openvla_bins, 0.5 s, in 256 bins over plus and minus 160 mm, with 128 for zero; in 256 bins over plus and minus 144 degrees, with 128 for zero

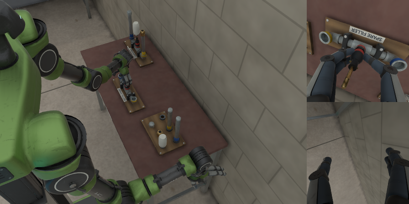R 251 350 1234, 55 41 72, 79 -54 -29, 126, tips 0 -75 146, 12 74 147, -12 74 147. L -174 -123 1759, 14 75 65, -59 -46 66, 18, tips 0 19 144, 12 -16 146, -12 -16 146. Base. Camera 2129, -1 -63 -78

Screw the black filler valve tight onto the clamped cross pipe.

128 128 128 128 128 128 255 128 128 128 128 128 128 128 128 128 129 128 128 129 150 155 6 128 128 128 128 128 128 128 128 128 128 128 128
